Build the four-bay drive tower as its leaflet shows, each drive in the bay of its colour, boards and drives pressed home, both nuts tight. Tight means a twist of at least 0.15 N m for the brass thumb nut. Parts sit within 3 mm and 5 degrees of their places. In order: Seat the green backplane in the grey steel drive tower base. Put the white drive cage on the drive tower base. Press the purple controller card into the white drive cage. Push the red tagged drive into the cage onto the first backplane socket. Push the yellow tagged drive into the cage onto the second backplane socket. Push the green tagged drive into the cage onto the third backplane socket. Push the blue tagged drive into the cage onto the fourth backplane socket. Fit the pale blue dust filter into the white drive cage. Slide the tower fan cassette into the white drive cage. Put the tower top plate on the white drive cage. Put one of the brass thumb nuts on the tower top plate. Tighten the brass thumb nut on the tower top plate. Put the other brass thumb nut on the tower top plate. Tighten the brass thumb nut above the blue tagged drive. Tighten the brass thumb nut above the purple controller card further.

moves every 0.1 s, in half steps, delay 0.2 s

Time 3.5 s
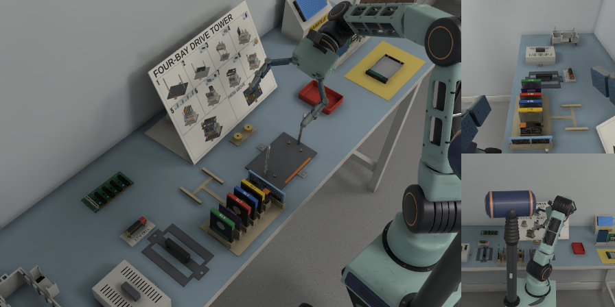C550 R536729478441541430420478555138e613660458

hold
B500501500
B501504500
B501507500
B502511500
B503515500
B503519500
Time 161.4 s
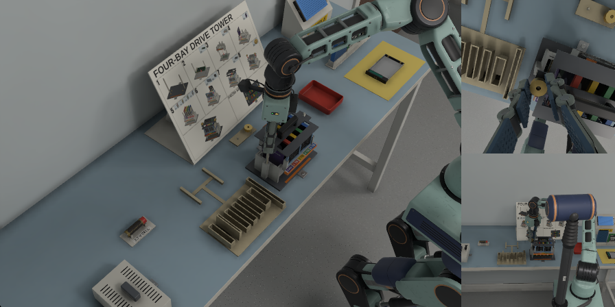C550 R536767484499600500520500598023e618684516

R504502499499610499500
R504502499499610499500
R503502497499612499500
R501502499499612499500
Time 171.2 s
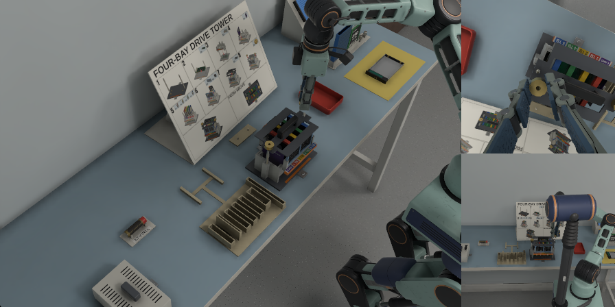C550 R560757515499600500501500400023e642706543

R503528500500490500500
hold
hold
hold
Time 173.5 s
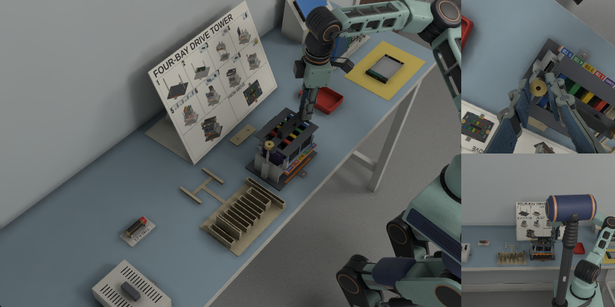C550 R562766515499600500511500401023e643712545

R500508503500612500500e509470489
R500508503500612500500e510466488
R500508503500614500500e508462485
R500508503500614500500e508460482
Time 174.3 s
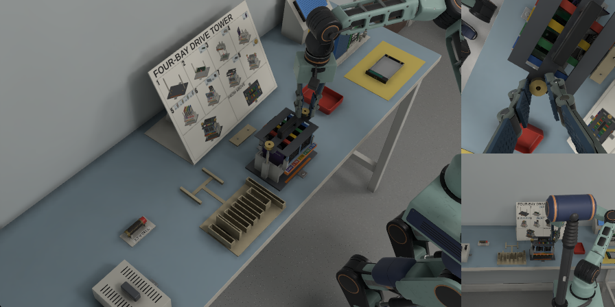C550 R562766515499600500400499500023e647696539

R501506504501614499500
R503506503501612499500
R503506503501614499500e500460467
R503506503500614497500
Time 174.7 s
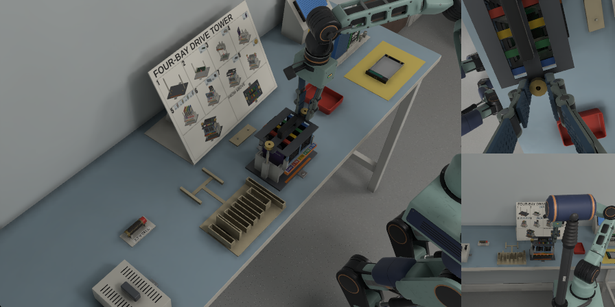C550 R562766515499600499434500575023e648687533

R503506503499614499500
R503506503500612497500
R503506503500614497500
R501506501501614499500
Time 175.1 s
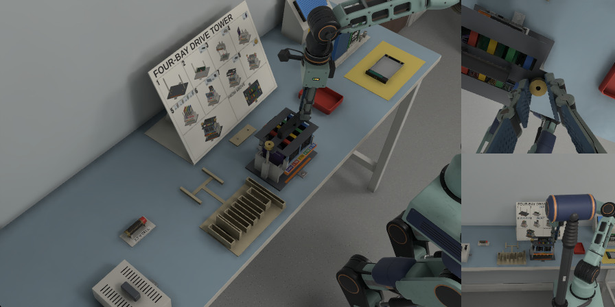C550 R562766515499600499512501599023e648678525

R501506501501614499500
R501506501499614499500
R501506501499614499500
R501506501500614500500e489480461
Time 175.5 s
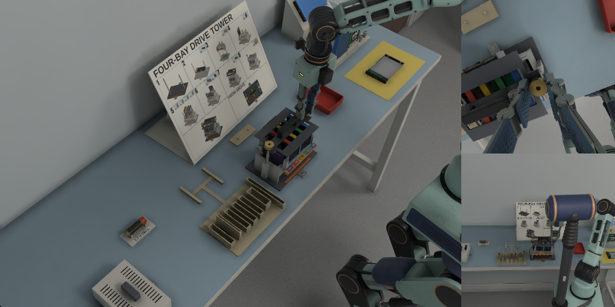C550 R562766515499600500582501557023e646670515

R500506500501614499500e492490480
R500506500499614499500e496500498
R500506500499612499500e499498499
R500506500500612500500e496498496
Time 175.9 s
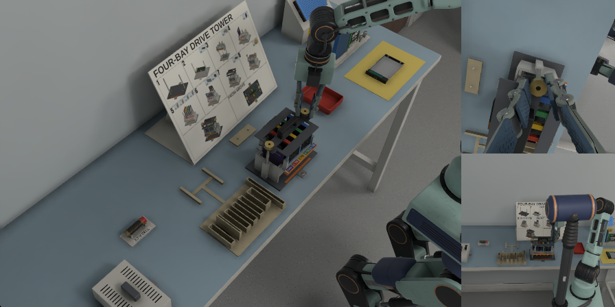C550 R562766515500600500597500476023e644666508

R499506501500604500500
R499506501499566499500
R499506501500524500500
hold
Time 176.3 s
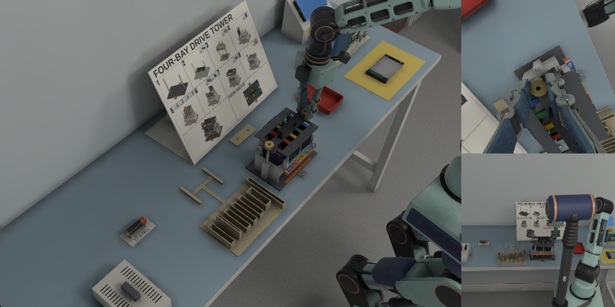C550 R562767515500600500553500415023e644664506

hold
R499506501500500500511
hold
hold
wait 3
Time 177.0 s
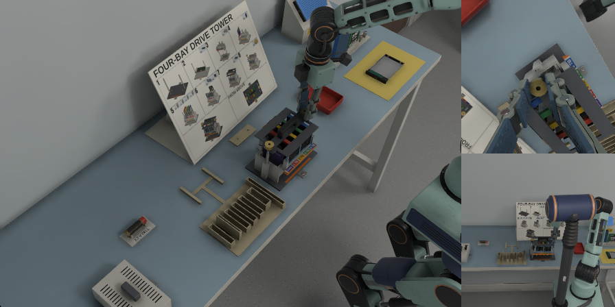C550 R562767515500600500549500413023e644664505

hold
hold
R499500499500492500500
R499500499500452500500
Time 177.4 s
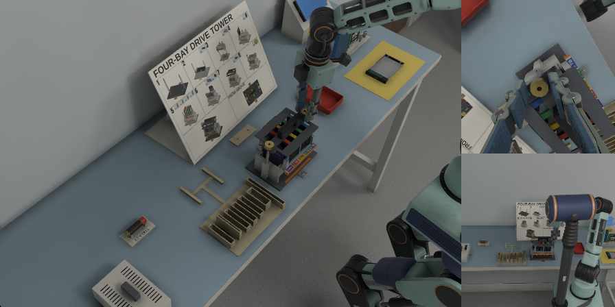C550 R562767515500600500549500413034e643664505

R501500499500408500500
R501500501500388500500e514524544
R500500500500384500500
R500500500500386500500
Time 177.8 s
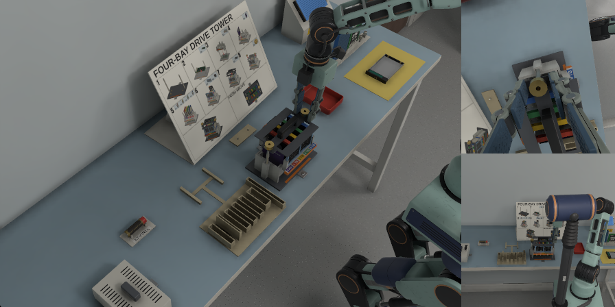C550 R562767515500600500583500444034e644666508

R500500500501384501500
R500500500501384501500e509538549
R500500500500386500500
R500500500500386500500
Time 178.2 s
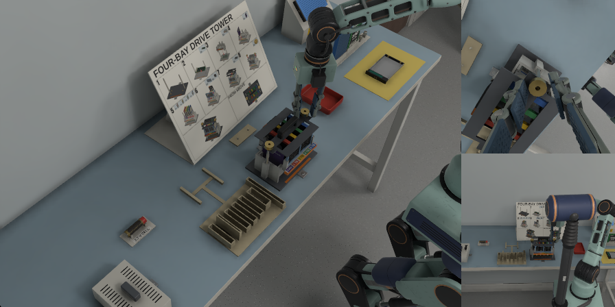C550 R562767515499600500596501527034e647672518

R500500500500384500500
R500500500500384500500
R500502500500384500500e500548541
R500502500500384500500
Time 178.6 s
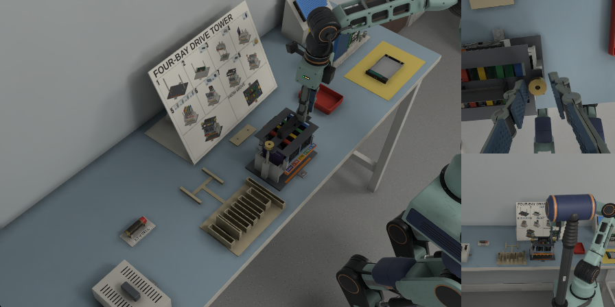C550 R562767515500600500542500591034e648680528

R500500500500384500500
R500500500500384500500
R501500499500384500500e496548528
R501500499500384500500
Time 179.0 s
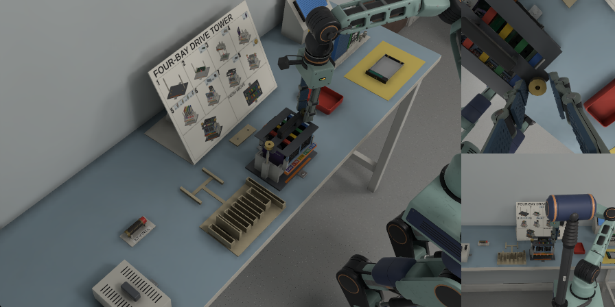C550 R562766515500600500457500590034e648690536

R500500500500386500500
R500500500500386500500e491542519
R500500500500384500500
R500500500500384500500
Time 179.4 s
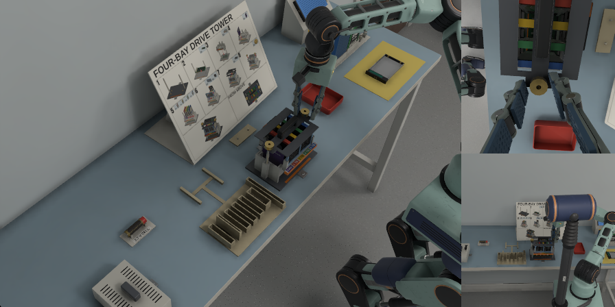C550 R562766515500600500403500525034e647700541

R500500500501386501500e488538514
R500500500501384501500
R500500500500384500500e496512504
R500500500500384500500
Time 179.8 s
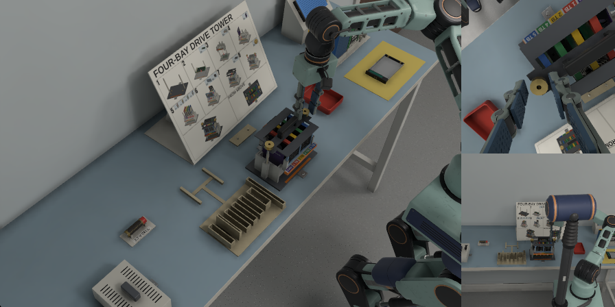C550 R562766515499600500419499442034e645709545

R500500500500384500500
R500500500500384500500
R500500500500392500479
R500500500500432500500
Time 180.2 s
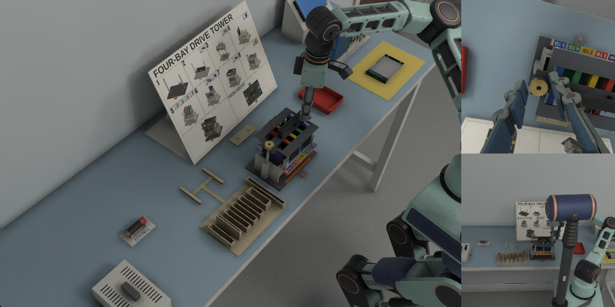C550 R562766515500600499492499400034e644713546

R500500500501476499500
hold
hold
hold
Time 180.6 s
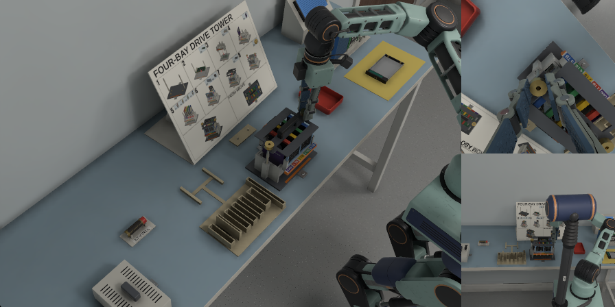C550 R562766515500600500533500406023e642716547

R500500500500508500500
R500500500500550500500e504492499
R500500500500594500500
R500500500500612500500
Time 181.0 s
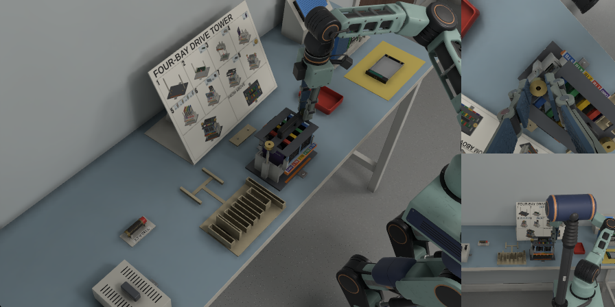C550 R562766515500600500526500404023e642716546

R500500500500616500500e510466491
R500500500500618500500
R500500500500616500500e510464488
R500500503501616499500
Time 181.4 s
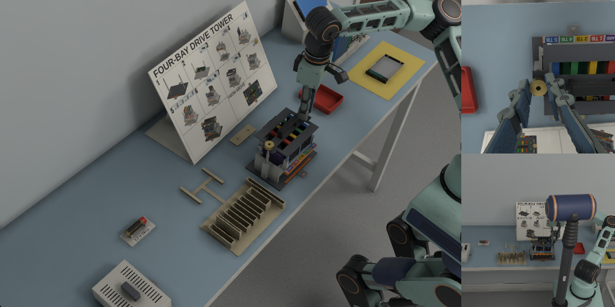C550 R562766515500600499446499416023e644710545

R500500503501616499500e509462483
R500500503501616499500
R501500501501618499500
R503500503501616499500
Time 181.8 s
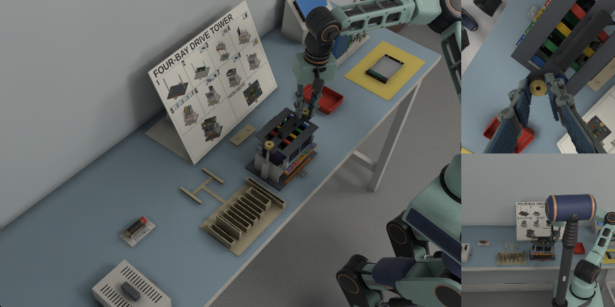C550 R562766515500600499401500488023e646702542

R503500503501614499500e507460478
R503500503501616499500
R503500503500616500500
R503500503500616500500
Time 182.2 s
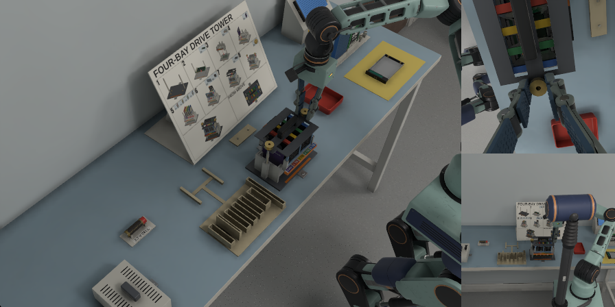C550 R562766515499600500427500568023e648692537

R504500502500616497500
R504500502500616497500e495458462
R503500500500614497500
R503500500500616497500
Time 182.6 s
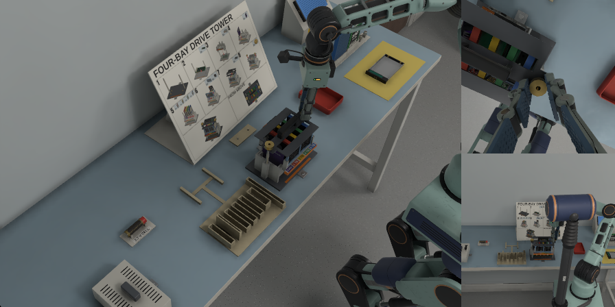C550 R562766515499600500506501600023e648682529

R503500500499616499500
R503500500500616500500
R503500500501616499500
R501500499500616497500e488472457
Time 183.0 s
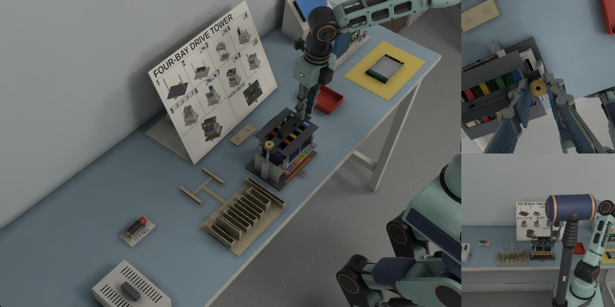C550 R562767515499600499580501560023e647673520

R501500499499614499500
R500500500499616499500
R500500500500614500500e491490478
R500500500501614499500
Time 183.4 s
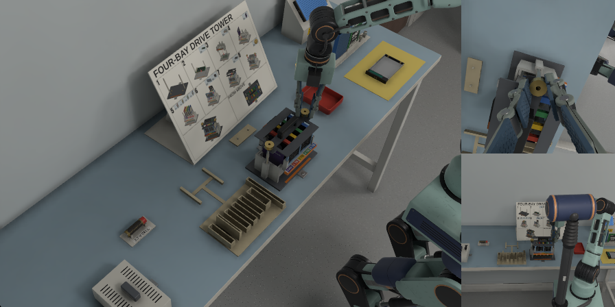C550 R562767515499600499597501476023e645666510

R500500500499618499500
R499500499499616499500
R497500500500608500500e488490475
R499500501500568500500
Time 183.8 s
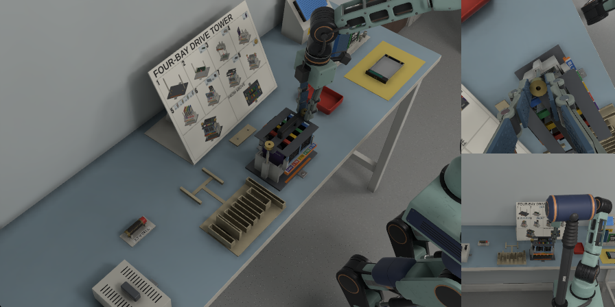C550 R562767515500600500544500410023e643663503

hold
hold
R499500501500500500500
hold
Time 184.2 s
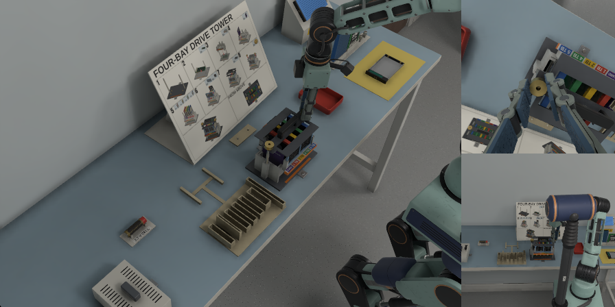C550 R562767515500600500505500400023e642662500

hold
R499500501500498500512
hold
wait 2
R500500500500492500500
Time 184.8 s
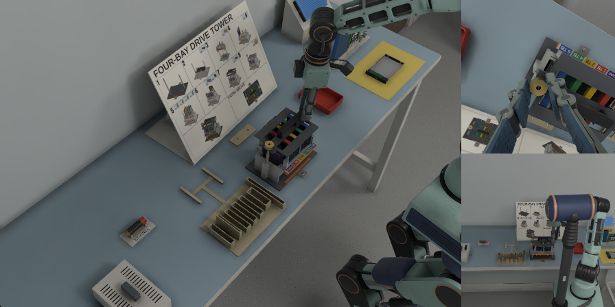C550 R562767515500600500505500400030e642662500

R500500500500454500500
R500500500500412500500
R500500500500390500500
R500502500500386500500e517526555
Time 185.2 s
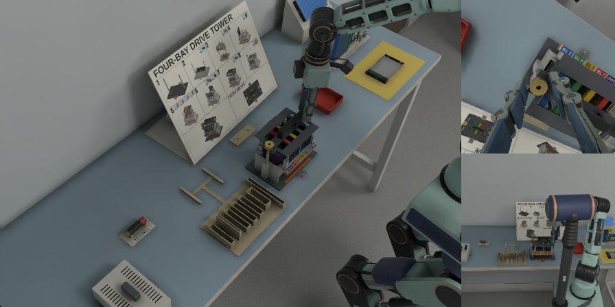C550 R562767515500600500519500402035e642662501

R500500500500388500500e518534565
R501500501500390500500
R500500500500388500500
R500500500500388500500
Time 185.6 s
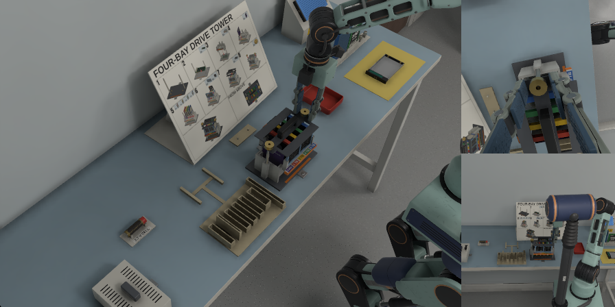C550 R562767515500600500585500448035e645667511

R500500500500390500500e509536546
R501500499500388500500
R500500500500386500500
R500500500500388500500
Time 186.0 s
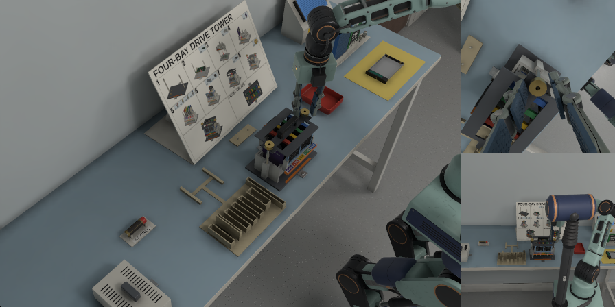C550 R562766515500600500596500529035e647674521

R499500499500390500500
R500500500500388500500
R500500500500388500500
R500500500500388500500
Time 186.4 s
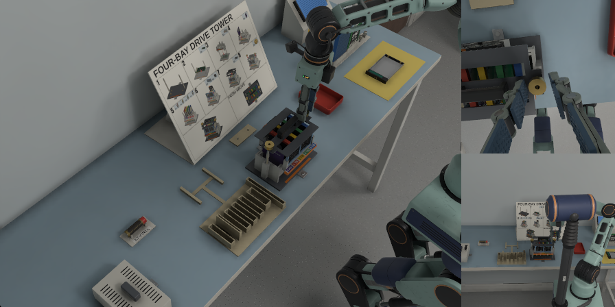C550 R562766515500600500542500591035e648682529

R500500500500388500500
R500500500500390500500
R500500500499388501500
R501500499499388501500e496546525
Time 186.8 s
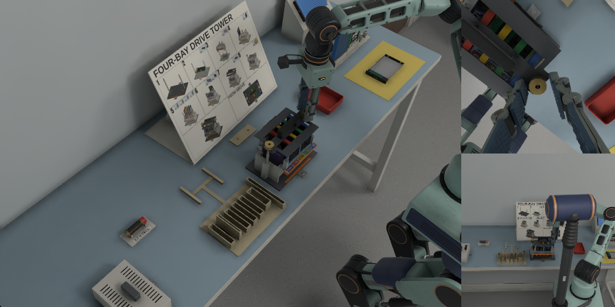C550 R562766515500600500460500592035e647691536

R501500499500388500500
R500500500500386500500
R499500501500390500500e489540518
R500500500500390500500
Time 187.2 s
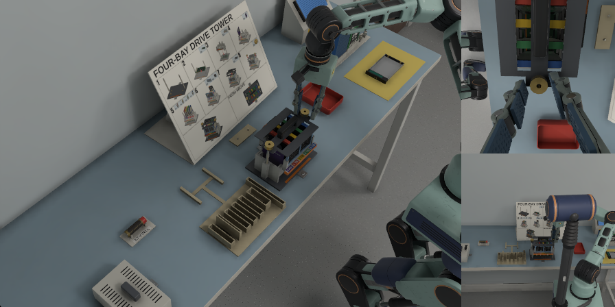C550 R562766515500600499405500530035e647700541

R500502500500388500500
R500500500501388501500e488536511
R500500500501388501500e494526508
R501500499500388500500
